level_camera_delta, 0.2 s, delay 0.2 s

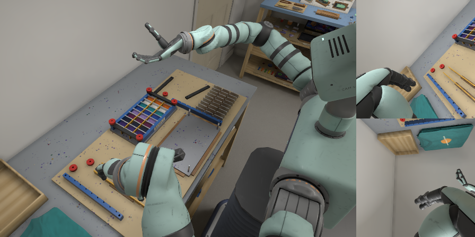R -89 327 605, -88 -47 3, -30 52 -80, 81, tips 13 -10 103, 20 89 104, 5 90 105. L -99 469 226, 0 100 0, 84 0 -54, 81, tips 13 10 103, 18 -89 104, 3 -90 105. Base. Camera 784, 4 73 68, 100 -5 0

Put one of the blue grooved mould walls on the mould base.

R517636568424531421500t500500500 L500500500 B500500500
